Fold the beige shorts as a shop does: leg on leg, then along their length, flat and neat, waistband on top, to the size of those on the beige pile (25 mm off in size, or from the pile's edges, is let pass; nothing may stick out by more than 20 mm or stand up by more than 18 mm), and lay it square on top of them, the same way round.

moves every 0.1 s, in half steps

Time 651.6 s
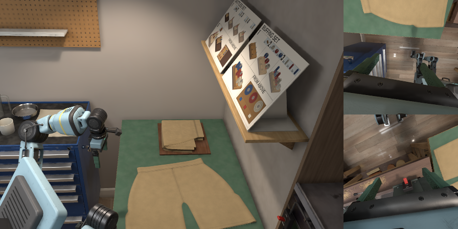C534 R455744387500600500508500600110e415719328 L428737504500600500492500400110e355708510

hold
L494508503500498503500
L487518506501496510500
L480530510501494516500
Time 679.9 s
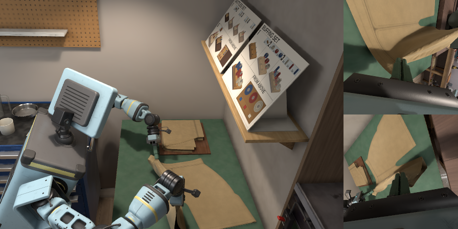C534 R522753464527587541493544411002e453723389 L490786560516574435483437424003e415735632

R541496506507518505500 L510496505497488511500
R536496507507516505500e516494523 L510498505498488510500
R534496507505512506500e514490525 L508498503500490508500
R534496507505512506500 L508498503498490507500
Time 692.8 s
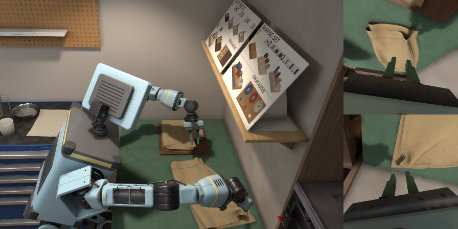C534 R593783478535589529434502575026e503719436 L544775581513585448598496519026e463722632

hold
L500500500500500500500
R500500500500498500506 L500500500499500499504
R497500503493488498500 L496502490502506496500
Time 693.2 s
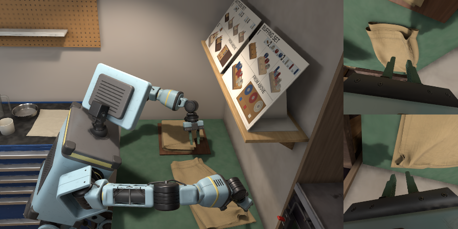C534 R593783478535589529433502574032e503719436 L544776581514585449598495519030e463722632

R493500504487476495512e500504497 L491502478505510493505
R490498507485466492500e502504496 L489502470506512489500
R488500505483462494506e500506497 L487504468508514488503
R490498509482460492500e501506499 L486502467509518486500e500484494
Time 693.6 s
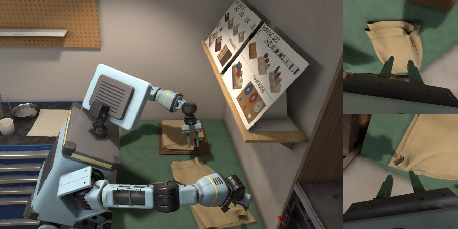C534 R591783479532591527417514554044e503720435 L541776574515586452599487508037e463721632

R487502509480456493506e503504503 L483504464511518488505
R487500509480452493500 L485504460509518486500
R485502511479448492506 L482506457509520486504
R485502511479444492500 L481506455512522486500
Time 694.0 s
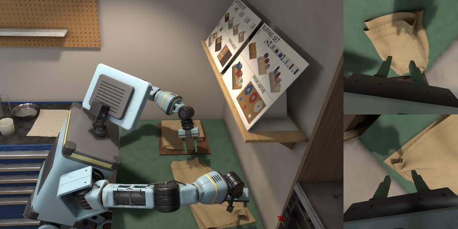C534 R588783482528593524405525516056e503720436 L537777565518588456597476492046e463718630

R484500509479442492506 L481504452513524485500
R483500510479440492500 L480506451512524484500
R483500510476436492506 L478506449514524482500
R482500513476434492500 L477506448515526484500e513478472
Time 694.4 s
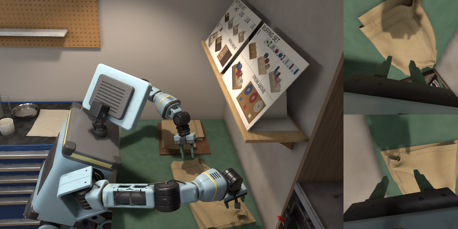C534 R585783483524595521408529474068e503720437 L533778556521590461591468474046e465715627

R482500513478432493506 L477506445516528485500e513472467
R481500512479428495500 L477506445516528485500
R483500510482432495500 L477506448515526487500
R488500508489458497500 L486504467510516491500e513510485
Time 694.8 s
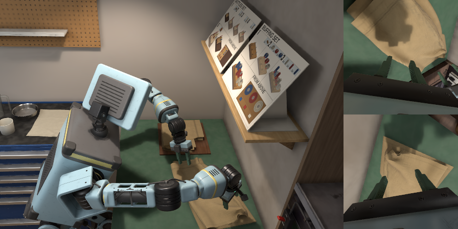C534 R580783486519597517439525425074e504721438 L528780543524592468578462451046e468710619

R497500503496486498500 L496500487e509540510
Le509556519
L501498501e508556517
Le506558516
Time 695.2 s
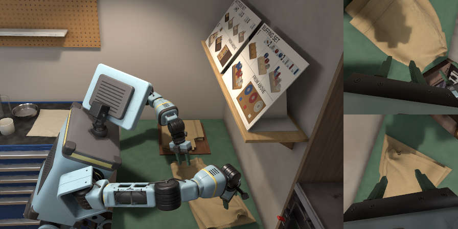C534 R580783487519597517441525423074e504721439 L528779543525592469578462450046e470720622

Re501500501 L501500499499500499500e507560510
L501500499e505560509
Le506558503
Le506560500
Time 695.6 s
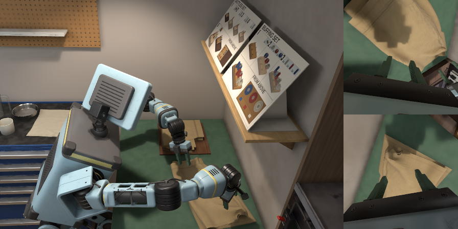C534 R580783486519597517441525423074e504721439 L528779543525592469578462450046e472733623

L501498499e506558495
R497502500500498500506 L500502497e505558493
R494498505493474498500 L494500478506510495500e509534483
R485502511485444498500 L481506455515522489500
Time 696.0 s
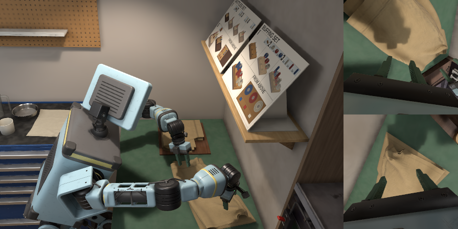C534 R579783487517597515452522415080e504721439 L527780540525592470574462445046e473744621

R481500512483428496500 L474504442518528487500
R480500510485426498500 L475506439518530487500
R480500513485424498500 L476508441519530485500
R481500515485424498500e502498514 L476506444520530487500
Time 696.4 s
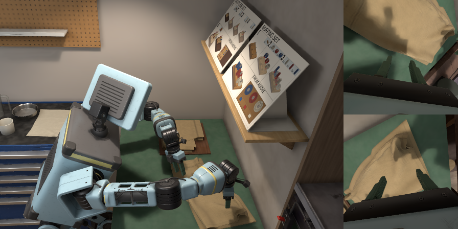C534 R575783490511599512506511401080e504722441 L521781527529593477555464425046e478742611

R481500512486426499500e502498514 L477506445519528488500
R481498512487428501500e502500514 L477506445519528491500
R481500512490430501500e504500513 L479506447519528491500
R484500512491430502500 L477506448519526491500
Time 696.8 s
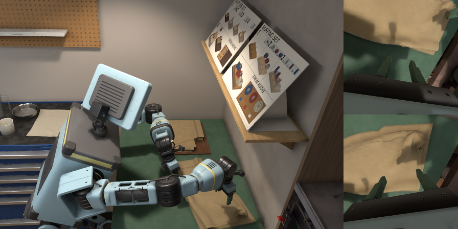C534 R571783493506600507557503418080e504721444 L517783515532593484535473410046e483738599

R483500510491432502500 L478506449517526492500
R483500510493436504500 L481504452517524492500
R485500511494440503500 L481504455516522494500
R487500509494442503500 L479504457516522494500
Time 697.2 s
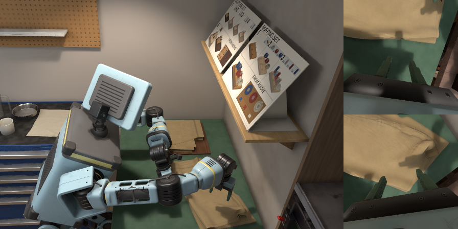C534 R567783495501600504588501453080e505722446 L512784505534593490517484403046e485735587

R485500508496444504500 L482504459514522495500
R487498509497448506500 L483504461514520495500e501482450
R488500508498452504500 L486504464513518496500
R488500508498456504500 L486502467513516496500
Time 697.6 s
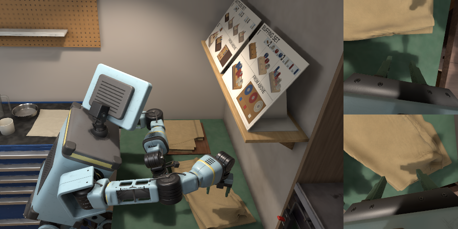C534 R565783496497600501599503490080e505723448 L509784496536593495502494400046e485732577

R490500507498460504500 L487504471511516498500
R491500505498466504500 L490504474511514498500
R493500504499478501500 L494502484507508499500
L496500493
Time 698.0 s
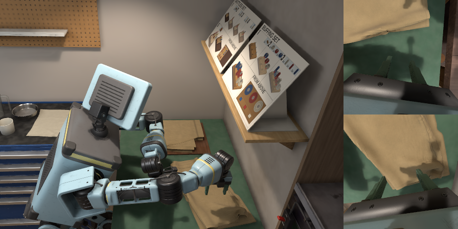C534 R563783498495600499599505511080e505724450 L507785492537593498493500400046e485731569

hold
hold
hold
B507499507
B521499522
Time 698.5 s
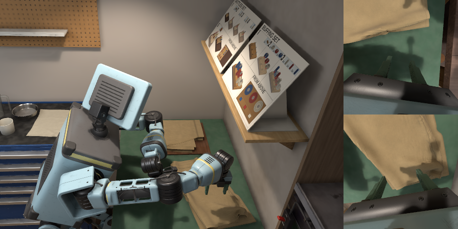C534 R563782499495600499599505511080e507724450 L507785492537593498494500400046e485731570

B537499537
B545499544
R508506503 B542499541
B530499530
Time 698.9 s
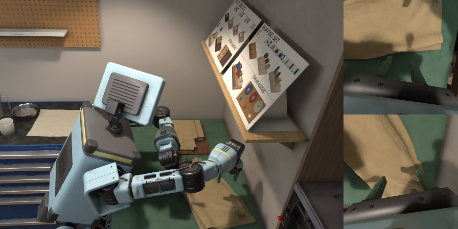C534 R582783522495600499597505523080e530724467 L527785509537593502506500400046e495731583

B513499513
hold
hold
hold
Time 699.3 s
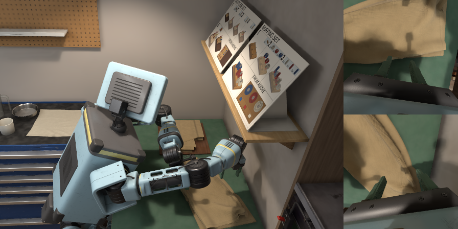C534 R584782526495600499597505525080e535724470 L529785512537593503508500400046e496731586

hold
hold
hold
hold
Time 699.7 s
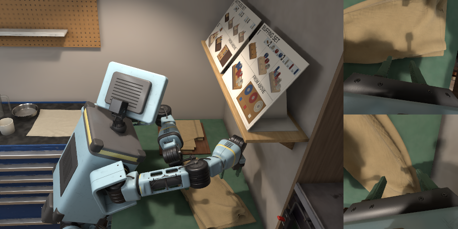C534 R584783526495600499597505525080e535724470 L530785512537593503508500400046e496731586

Le501514499
Le503534500
L500500500e503548497
Le502552496
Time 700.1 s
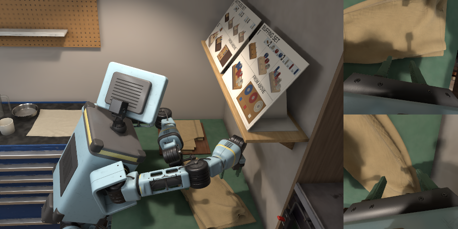C534 R584783526495600499597505525080e535724470 L530785512537593503508500400046e497738586

R500498500500500500497 L501498499e499552496
R500504500 L501502499e499538493
R503508500 L501506499500498500500
R504516499500500503500 L501512499501496499500
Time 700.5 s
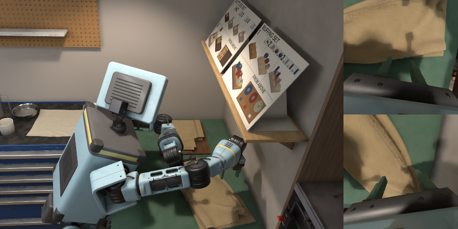C534 R585783526495600499597505525077e535724470 L530786512537593503509500400046e496745584

R506522500500500503500 L503518497503494500500
R506530500498500504500 L503524497504492502500
R507536499498500504500 L504528496506490500500
R507540499498500504500 L506532497504490499500
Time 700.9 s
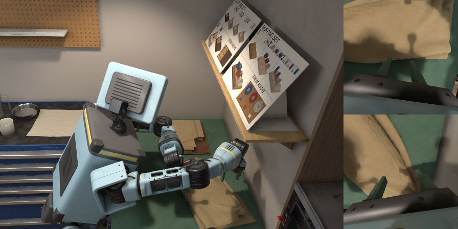C534 R586789526492600498597508525077e535729473 L531790511536593509514503401046e496747581

R507542499497500506500 L507536499506490500500
R506542500498500507500 L508536500506488500500
R506544500500500506500 L510538502506488500500
R504542499498500504500 L511536503503492500500
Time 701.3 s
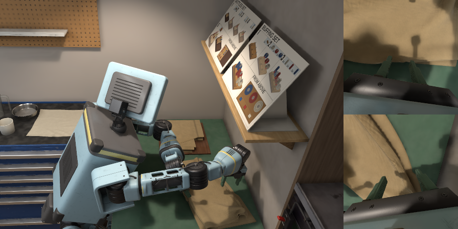C534 R587799526487599497596513525077e535736479 L532799511535592516523508403046e496751577

R503538500 L513534502503496500500
R503534500 L511530503
R501530499 L507526502
R501522499 L506520503
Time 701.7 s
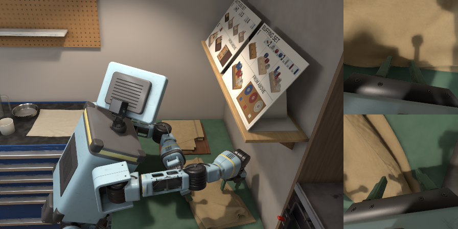C534 R588806526486599496596514525077e534741482 L534805512534592518525509404046e495754576

R500514500 L506514503499500499497
R501508501 L504508502499500501490
hold
L500500500500500500509
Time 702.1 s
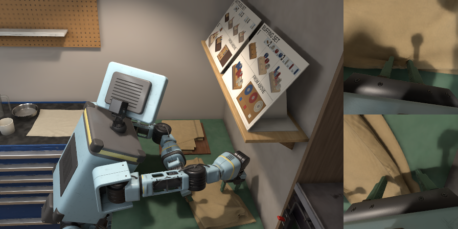C534 R588809526487599496596514525077e534742483 L535807512534593517525509403037e495755576

hold
hold
hold
hold
R500502500 L496506498
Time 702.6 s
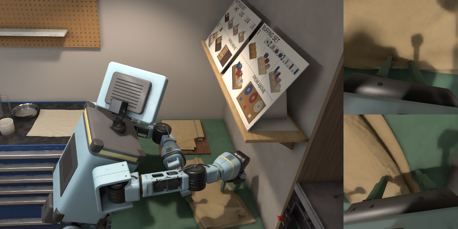C534 R588809526487599496596514525077e534742483 L535807512534592517525509403045e495755576

R500504500 L493510498
L493508498
R500502500
L500500500
hold
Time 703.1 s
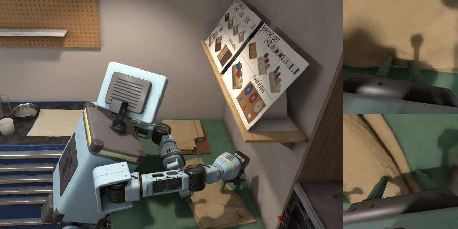C534 R588809526487599496596514525077e534742483 L534809512534592517525509403045e495756576

hold
R500504500 L500502500
R500506500 L500504500
hold
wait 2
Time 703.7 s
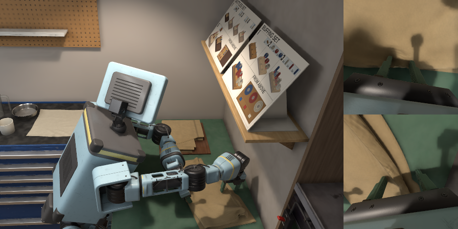C534 R588809526487599496596513525077e534742483 L534809512534592517525509403045e495756576

L500504500
hold
L500504500
hold
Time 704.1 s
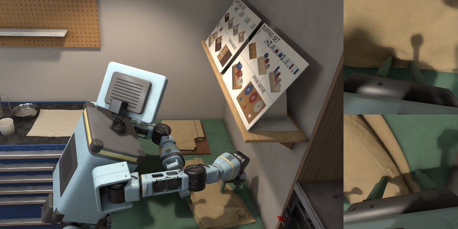C534 R588809526487599496596513525077e534742483 L534810512534592517525509403045e495757576

hold
hold
L503504500
L503506500e500494500
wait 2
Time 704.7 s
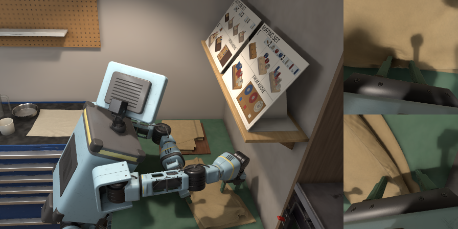C534 R588809526487599496596513525077e534742483 L534810512535592517525509403045e495756576

hold
R500504500500500500497 L501502501500500500495
R503504500500500500493 L501502501500500500490
hold
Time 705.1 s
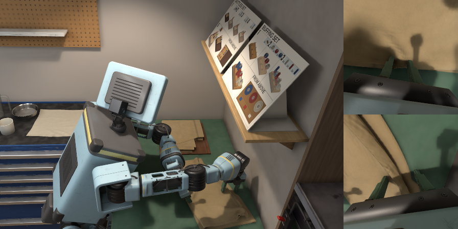C534 R588809526487599496596513525069e534742483 L534810512535592517524508403036e495756576

R504502502 L501502501500500500497
R504504502499500501497
R504504502499500501494 L501504501501500501495
R504504502
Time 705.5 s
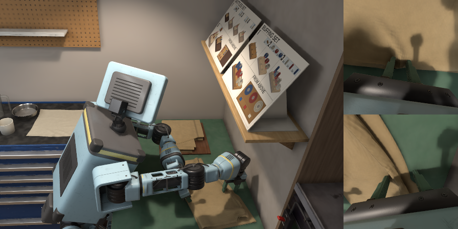C534 R589810526487599496596514525063e533743485 L534810512535592517524509403029e495756576

R506504500501500501497 L501502501500500500496
R507504502
R507504502500500500497 L501502501500500500495
hold
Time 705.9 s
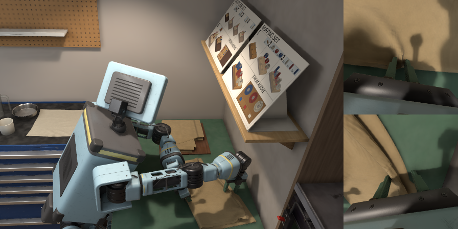C534 R590810527486599497596514525055e532745489 L534810512535592517524508403021e495756576

R504504502499500499497 L501502501501498501495
hold
R504502502 L501504501500500500500
hold
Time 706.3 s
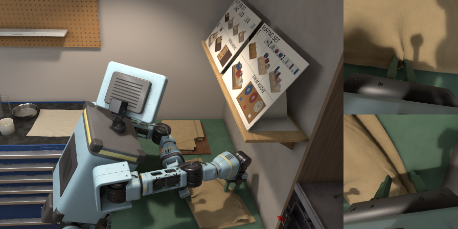C534 R590810527487599496596514525052e531746491 L534810512535592517524508403017e495756576

hold
hold
R500502500500500500497 L500502503500500500497
L500502503500500500496
